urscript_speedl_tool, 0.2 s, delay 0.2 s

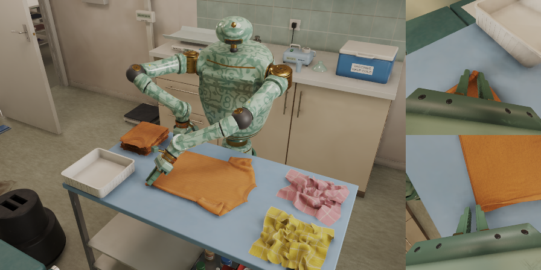R -112 982 1493, 1 100 0, -47 0 -88, 12. L -250 979 1215, -64 68 -36, -30 21 93, 20. Base. Camera 1001, -1 52 85, 100 2 0

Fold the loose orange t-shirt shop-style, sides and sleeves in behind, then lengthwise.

speedl(in_tool([-0.045, -0.009, -0.027, 0.00, 0.00, 0.00]), a=5) # right
rq_move(213) # right
speedl(in_tool([0.039, -0.011, 0.021, 0.02, 0.08, 0.01]), a=5) # left
rq_move(209) # left
set_base([0.000, 0.000, 0.00])
